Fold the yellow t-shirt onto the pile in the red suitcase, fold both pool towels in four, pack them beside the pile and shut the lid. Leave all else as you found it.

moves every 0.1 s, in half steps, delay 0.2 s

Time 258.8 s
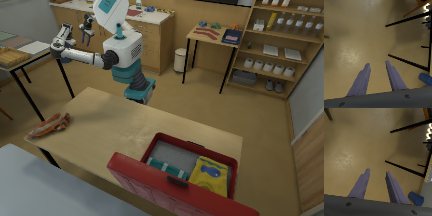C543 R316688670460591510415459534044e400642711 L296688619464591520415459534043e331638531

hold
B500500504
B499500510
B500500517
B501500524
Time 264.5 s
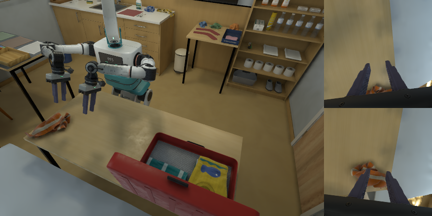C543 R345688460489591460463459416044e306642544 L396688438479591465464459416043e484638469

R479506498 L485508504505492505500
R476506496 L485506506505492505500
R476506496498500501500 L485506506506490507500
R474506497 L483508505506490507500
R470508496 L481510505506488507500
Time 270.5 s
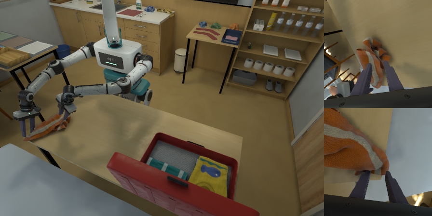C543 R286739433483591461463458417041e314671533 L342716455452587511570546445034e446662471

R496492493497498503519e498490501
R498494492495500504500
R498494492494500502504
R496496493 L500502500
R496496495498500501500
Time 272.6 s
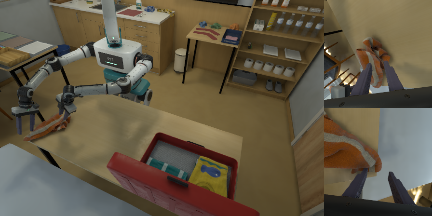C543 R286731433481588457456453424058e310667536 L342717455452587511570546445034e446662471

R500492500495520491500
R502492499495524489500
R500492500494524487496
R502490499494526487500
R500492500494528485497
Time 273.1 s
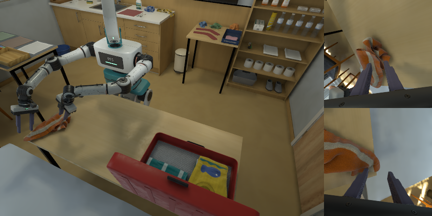C543 R287729433481588457442454433054e310666537 L342717455452587511570546445034e446662471

R500492500494530485500
R500494500494532485500
R502494499494532485500
R502496499494532485495e501494502
R500496500493532483500
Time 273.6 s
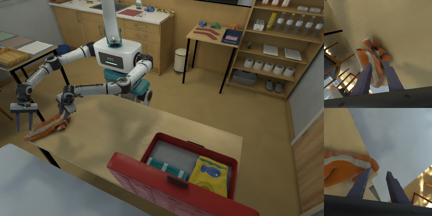C543 R287727433481588457422460452047e310666537 L342717455452587511570546445034e446662471

R500498500493532483500
R500500500493532483500
R502504499494532485500
R499506498494532485500
R499508498494532485500
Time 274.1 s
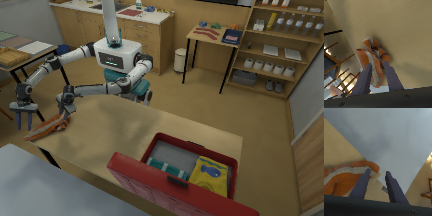C543 R287726433481588457405472484042e310665536 L342717455452587511570546445034e446662471

R499508498496532485500
R501510498496530485497
R501512498494528485497
R499512498494528487497
R498512499494528487497
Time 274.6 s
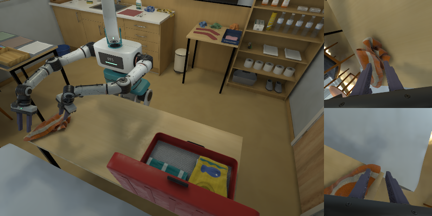C543 R287728432481589458402487515042e311667535 L342717455452587511570546445034e446662471

R499512498495524489500
R499512498498514492500
R499512498499506496500e505500495
R499514498e502498499
R499512498
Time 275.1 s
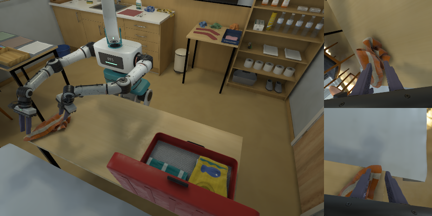C543 R287731432481589458407498537039e313669534 L342717455452587511570546445034e446662471

R499514498500500500500
R500514500
R500514500500502500500
R499514498
R499514498
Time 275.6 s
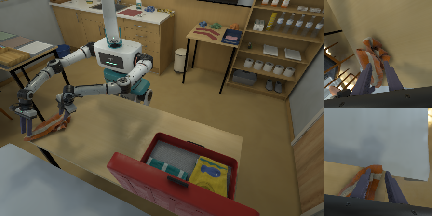C543 R287735431482589458408499538039e313670533 L342717455452587511570546445034e446662471

R500512500499500498500
R500510500
R498510501500502500500
R499510498
R499510498
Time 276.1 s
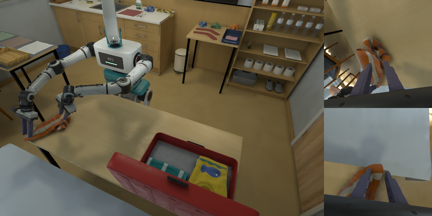C543 R286738431482589458408500539039e314671533 L342717455452587511570546445034e446662471

hold
hold
hold
R500502500
R500504500
R499504498
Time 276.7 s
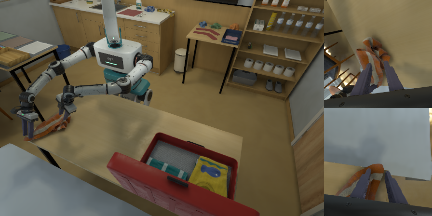C543 R286740431482589458408500540039e315672532 L342717455452587511570546445034e446662471

R499504498
R499506498
R499506498
R499504498
R499504498
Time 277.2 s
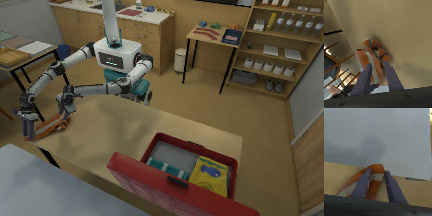C543 R286741431482589458408500540039e316673531 L342717455452587511570546445034e446662471

R499506498
hold
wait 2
R499506498500500500494
R503508497
R505506496500500500488
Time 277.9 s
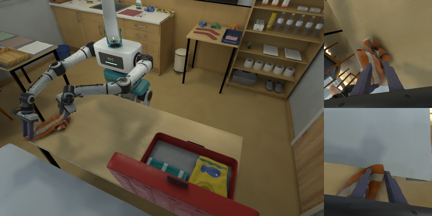C543 R286742430482589458408500540039e317673531 L342716455452587511570546445034e446662471

R508506498
R510506497500500500481
R506506498
R506508498502500499494
R508508498
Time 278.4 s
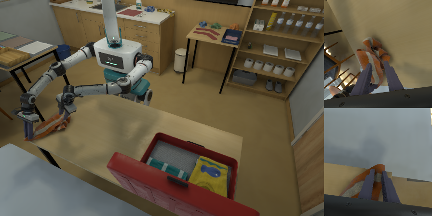C543 R288742429482589457408500540020e317673531 L342716455452587511570546445034e446662471

R508508498502500501495
R509508495
R508510498500500500495
hold
R502508501
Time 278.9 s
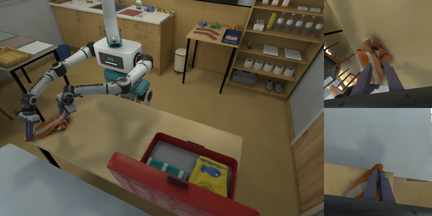C543 R290742428481589458408500540005e319673529 L342716455452587511570546445034e446662471

hold
hold
R502510501
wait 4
R502504501
R502498501
R501492502
R501486502
R501482504
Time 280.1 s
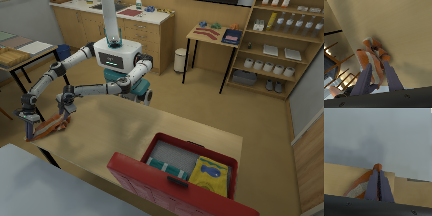C543 R290741428482589458408500540005e318673530 L342717455452587511570546445034e446662471

R501480504
R502476506
R504472505
R502468508
R503464510
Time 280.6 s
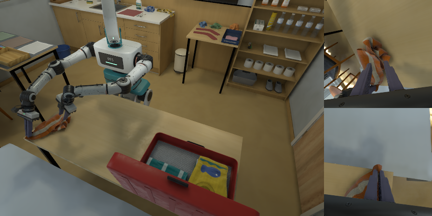C543 R290736429482589458408500540005e316671532 L342717455452587511570546445034e446662471

R505456511
R506450515498502501500
R507442519
R508434523496500501500e468466534
R513428530496500501500
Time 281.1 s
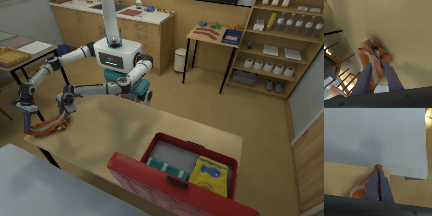C543 R292724433481588457409500540005e310666536 L342717455452587511570546445034e446662471

R514424535496500501500
R515420537496500501500
R515418539496500501500
R515420539496500501500
R515422537496500501500
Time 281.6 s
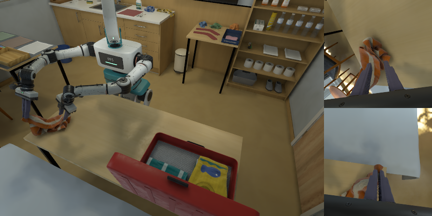C543 R295703442479586453409500540005e302658546 L342717455452587511570546445034e446662471

R516428533497500503500e489468528
R515434531495500504500e491470526
R513440532494500502500e491474526
R513444530494500502500
R511448526496500501500
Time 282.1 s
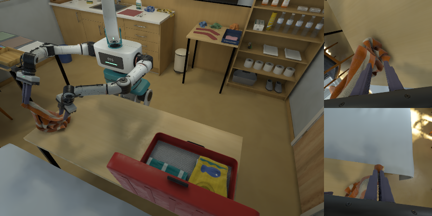C543 R300683451477583449408500540005e297650555 L342717455452587511570546445034e446662471

R511454524496500501500
R510458522496500501500
R510464522497500503500
R509468518497500503500
R507472517496500501500
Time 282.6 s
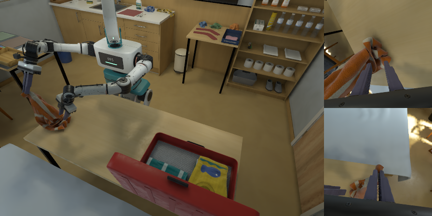C543 R302671458476580445408500540005e296645561 L342717455452587511570546445034e446662471

R506474515
R506476513498500501500
R505480511499502502500
R503482512498502501500
R502488506498500501500
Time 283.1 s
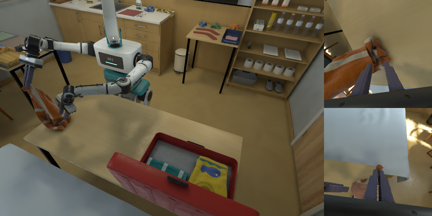C543 R305662463475578443408500540005e295643563 L342717455452587511570546445034e446662471

R501496502
hold
hold
hold
hold
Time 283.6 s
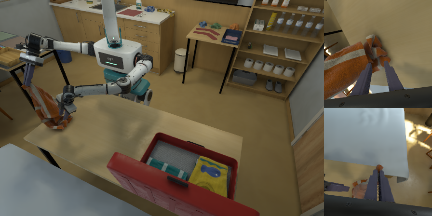C543 R305660464475577442408500540005e295642564 L342717455452587511570546445034e446662471

hold
hold
hold
hold
hold
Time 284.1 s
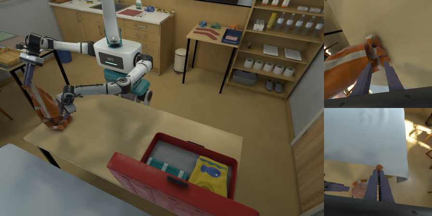C543 R305660464475577442408500540005e295642564 L342717455452587511570546445034e446662471

hold
hold
hold
hold
hold
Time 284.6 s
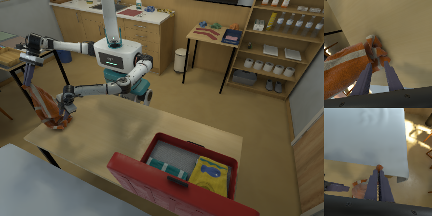C543 R305661464475577442408500540005e295642564 L342717455452587511570546445034e446662471

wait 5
R502494501501498502500 L510496497499502504500
R505486505501494504500 L522492496498506507500
R507482504499492504500 L527490494497506505500
R507484504500492506500 L526490495497506505500
R508484506502492506500 L527490494498508507500
R512480505502490506500 L532490495498508507500
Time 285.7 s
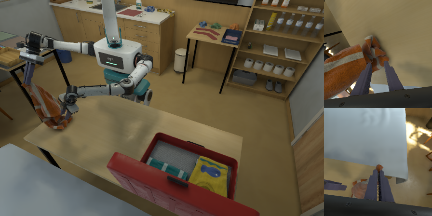C543 R306659464475577442407498537005e295642565 L345715455449585512567547442034e451663469

R512478505502488506500 L534488495496510507500
R512478505502488508500 L536488494496510507500
R514476504502488508500 L540486493496510509500
R516474506502486508500 L543484492496512509503
R518470505501484510500e505482503 L545484491495512512500e557504496
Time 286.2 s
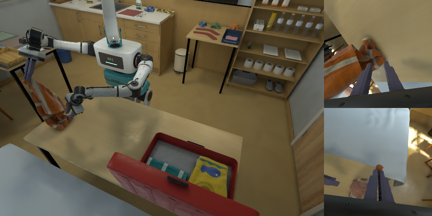C543 R308653466476576440404493528005e296639564 L353712453445582513559549436034e463665466

R520470505501484510500e507480502 L547482491495514512500
R524470506503482510500 L552482492495514512500
R526470505503480512500 L554482491494516514500
R529466506501480512500 L556480491492516515500
R531466506501478512500 L557480490494518514500
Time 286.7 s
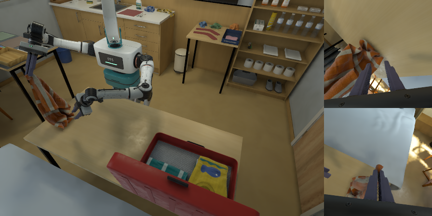C543 R313646467478575438402484515005e297635564 L366708451438577516546552427037e479667465

R533468505504478513500 L556480492494518514500
R534470503504478513500 L556482492492518517504
R540472503502476514500 L556482492490520517500
R540474503501474516500 L554482493489518520505e551510517
R542476501501474516500 L552482494489514520500
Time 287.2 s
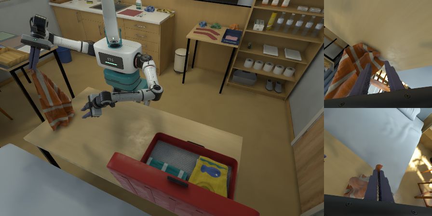C543 R323636469483575436405471492005e300630562 L383702448430568522523551417037e495672468

R546476500501474516500 L552482494487512520500
R549476498501474516500 L552482492485512521500
R551476498501474516500 L550482492485512519500
R553478497501476516500 L548484493486512518500
R555480495501476516500e523476487 L546484495487512520503
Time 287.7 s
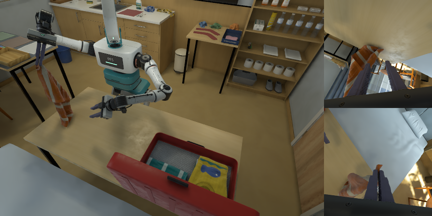C543 R335629469487573432415457470005e304626559 L397697446421556524502542409042e510675474

R557480494501476516500 L545484496487512520500
R557480494501476516500 L542486494486510518504
R556482492500476515500 L538488495488510518500
R556486491500478515500 L535488498488510518500
R554488491499478513500 L532488497488510516500e516500512
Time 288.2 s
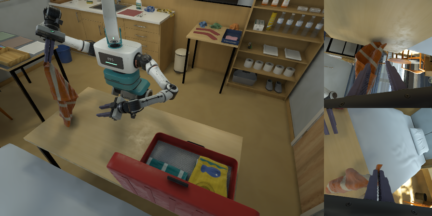C543 R350624468492572431432445452005e311620554 L410692444414544526486529405046e519678480

R554488491499480513500 L530490498490510515500
R550490492499482513500 L527490499490508515500
R548492493499482513500 L525492499491508513503
R545492491499484511500 L521492500491506513500
R541494492498486509500 L518494499493506510500
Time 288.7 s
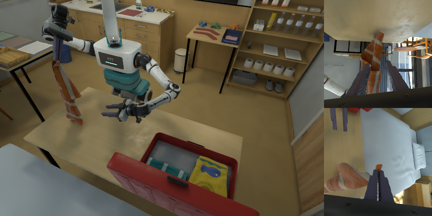C543 R365620465496571430450438440005e318616549 L419689444411533530474515405046e523679483

R540496493500486508500 L516494499493506510500
R535496492500488508500 L513496501494506510500
R533496493500490506500 L513496501494506508500
R531496493500490506500e519490495 L513496501494504508500
R527498494500490506500e518490497 L511498501496504507500
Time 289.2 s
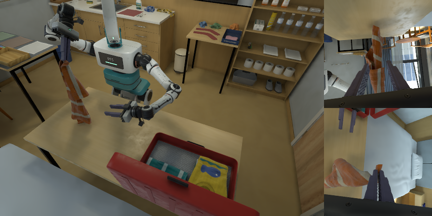C543 R376619463499571429464434434005e325614545 L424687444409526533467505406049e524681485

R526500495500490506500 L508498500496504507500
R524498495500492506500 L508496500495504505500
R522498496499492504500 L507496502495504505500
R514498498 L504498501
R504500499
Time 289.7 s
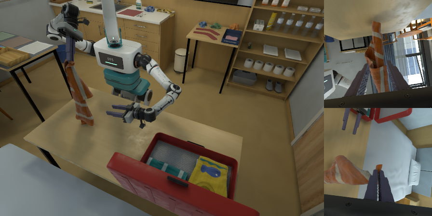C543 R384618461501571429474432432005e330612543 L427687444409522536463498407049e524682485

hold
R500500500501500502500
hold
hold
hold
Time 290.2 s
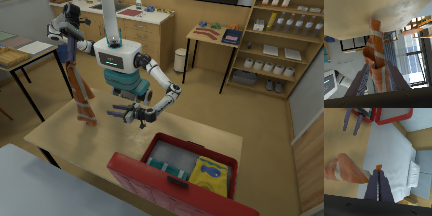C543 R386618461502570429476432431005e331612542 L427686444409520536462497407049e524683485

hold
hold
hold
hold
hold
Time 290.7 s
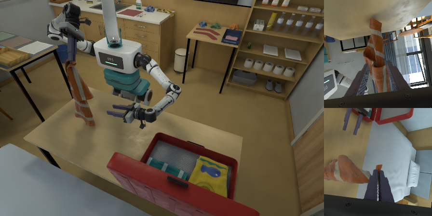C543 R386618461502571429476431431005e331612542 L427686444409520536462497407049e524683485

hold
hold
hold
hold
hold
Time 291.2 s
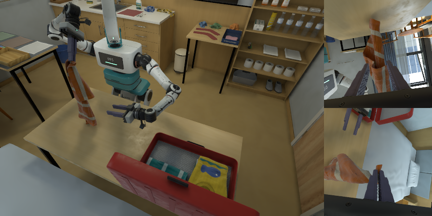C543 R386618461502571429476432431005e331612542 L427686444409520536462497407049e524683485

hold
hold
hold
hold
hold
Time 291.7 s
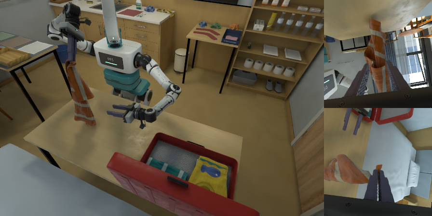C543 R386618461502571429476432431005e331612542 L427686444409520536462497407049e524683485

hold
hold
hold
hold
hold
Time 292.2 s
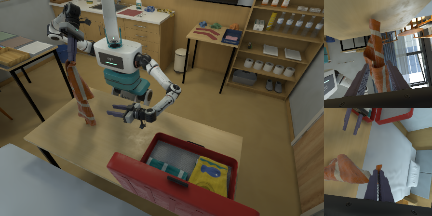C543 R386618461502571429476432431005e331612542 L427686444409520536462497407049e524683485

hold
hold
hold
hold
hold
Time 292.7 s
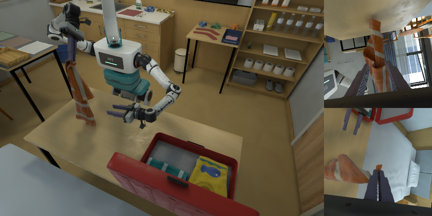C543 R386618461502571429476432431005e331612542 L427686444409520536462497407049e524683485

hold
hold
hold
hold
hold
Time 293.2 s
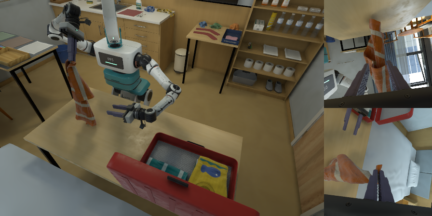C543 R386618461502571429476432431005e331612542 L427686444409520536462497407049e524683485

hold
hold
hold
hold
hold
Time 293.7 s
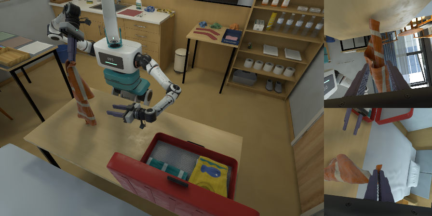C543 R386618461502571429476432431005e331612542 L427686444409520536462497407049e524683485

hold
hold
hold
hold
hold
